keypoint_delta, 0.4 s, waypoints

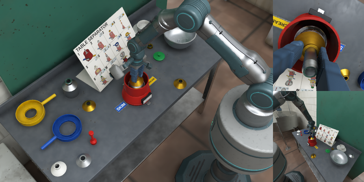R -14 1284 964, -7 99 -8, -60 -10 -79, 32. Base. Camera 1442, 0 82 57, 100 0 0

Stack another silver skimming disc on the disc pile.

R500504499509502513491499489
